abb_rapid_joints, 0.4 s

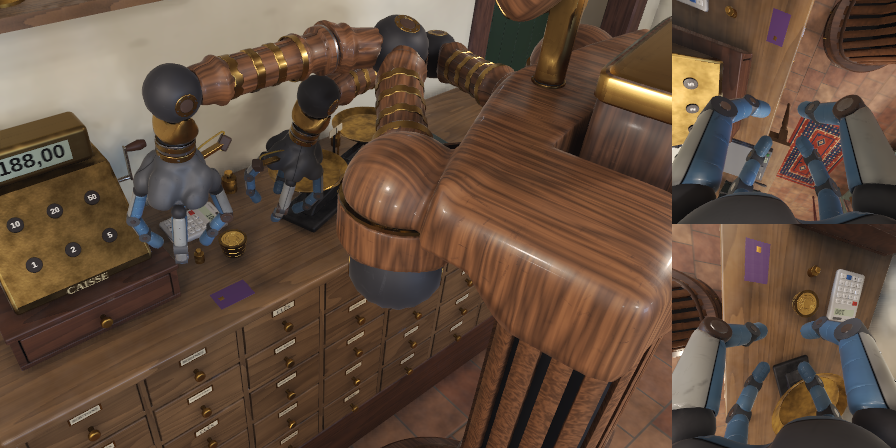R joints 33 84 -87 130 69 -90 143, 558 1 175, 29 14 -94, 66 -74 9, 69, tips 0 -44 180, 45 0 179, 0 44 179, -45 0 179. L joints -58 103 74 137 -104 -89 -29, 482 302 298, 12 2 -99, -60 -79 -9, 59, tips 0 40 179, 39 0 179, 0 -39 179, -39 0 178. Torso joints 368. Base. Camera -232 742 973, 50 -60 -62, -75 -66 2
T_ROB_R: MoveAbsJ [33.3,83.9,-86.9,130.0,69.1,-89.7,142.7], vmax, fine, tool0;
T_ROB_R: g_MoveTo 69.2;
T_ROB_R: Set_thumb [0.0,-44.5,179.5];
T_ROB_R: Set_index [44.6,0.2,179.3];
T_ROB_R: Set_middle [-0.1,44.4,179.1];
T_ROB_R: Set_ring [-44.7,0.1,179.1];
T_ROB_L: MoveAbsJ [-57.8,102.7,73.6,137.4,-103.9,-89.2,-29.0], vmax, fine, tool0;
T_ROB_L: g_MoveTo 58.9;
T_ROB_L: Set_thumb [0.0,39.6,179.0];
T_ROB_L: Set_index [39.4,0.4,178.8];
T_ROB_L: Set_middle [0.4,-38.9,179.0];
T_ROB_L: Set_ring [-39.0,0.1,178.4];
Set_torso [368.0];
Set_base [0.0,0.0,0.0];

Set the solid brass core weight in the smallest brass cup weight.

T_ROB_R: MoveAbsJ [33.5,84.0,-86.7,130.2,69.6,-89.9,142.7], vmax, fine, tool0;
T_ROB_R: g_MoveTo 69.0;
T_ROB_R: Set_thumb [0.0,-44.6,179.5];
T_ROB_R: Set_index [44.7,0.3,179.2];
T_ROB_R: Set_middle [-0.1,44.5,179.0];
T_ROB_R: Set_ring [-44.8,0.1,179.1];
T_ROB_L: MoveAbsJ [-57.9,102.7,73.6,137.5,-103.8,-89.2,-29.1], vmax, fine, tool0;
T_ROB_L: g_MoveTo 58.8;
T_ROB_L: Set_thumb [0.0,39.7,179.0];
T_ROB_L: Set_index [39.5,0.4,178.7];
T_ROB_L: Set_middle [0.4,-38.7,178.5];
T_ROB_L: Set_ring [-38.3,0.0,177.7];
